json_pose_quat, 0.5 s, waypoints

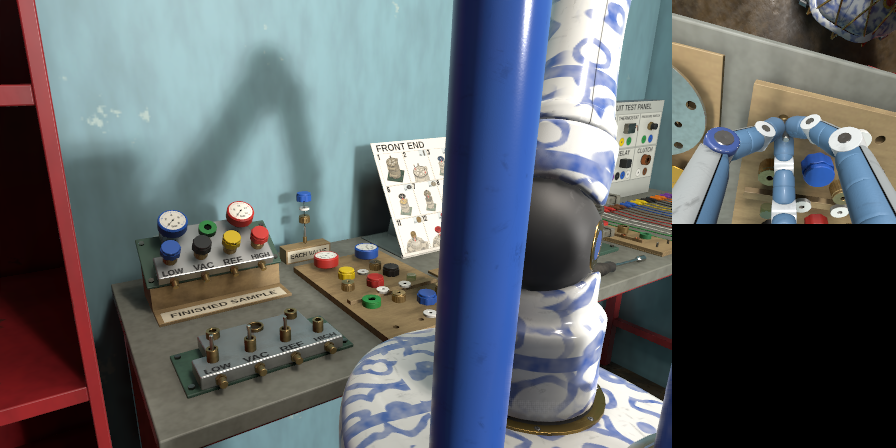R 401 -157 26, 0 1 -100, 8 100 0, 2, tips 0 -8 147, 9 5 147, -8 5 147. Base. Camera -306 328 407, 91 -30 -29, -31 -95 -1
{"arm": {"position": [0.401, -0.157, 0.026], "rotation": [0.002, -0.041, -0.999, -0.003], "gripper": 0.002, "thumb": [0.000, -0.008, 0.147], "index": [0.009, 0.005, 0.147], "middle": [-0.008, 0.005, 0.147]}, "base": [0.000, 0.000, 0.000]}

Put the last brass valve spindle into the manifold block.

{"arm": {"position": [0.401, -0.149, 0.054], "gripper": 0.000, "thumb": [0.000, 0.004, 0.139], "index": [-0.007, -0.004, 0.136], "middle": [0.008, -0.004, 0.136]}}
